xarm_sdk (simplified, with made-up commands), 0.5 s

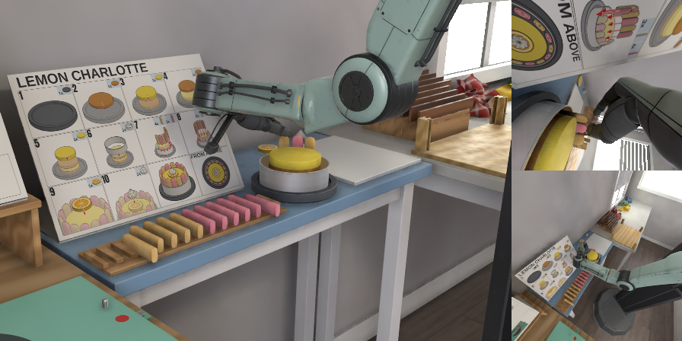R 165 -572 119, -87 -15 -48, 11 -99 11, 9, tips 20 35 149, 21 77 150, 8 50 87, -14 48 79. Base. Camera 590 749 486, -26 -91 -32, -96 27 2
arm.set_servo_cartesian([165.3, -571.7, 118.8, 167.1, 60.8, -5.1])
arm.set_gripper_position(69)
arm.move_thumb(19.7, 35.5, 148.8)
arm.move_index(20.5, 77.5, 150.0)
arm.move_middle(8.4, 50.5, 87.0)
arm.move_ring(-13.6, 48.1, 79.3)
base.move(0.0, 0.0, 0.0)

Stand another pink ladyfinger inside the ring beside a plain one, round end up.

arm.set_servo_cartesian([193.4, -560.4, 137.1, 202.6, 56.1, 38.1])
arm.set_gripper_position(71)
arm.move_thumb(19.9, 36.2, 148.4)
arm.move_index(20.3, 77.3, 150.0)
arm.move_middle(7.5, 52.2, 89.2)
arm.move_ring(-13.6, 48.1, 79.2)
base.move(0.2, 0.0, 0.0)
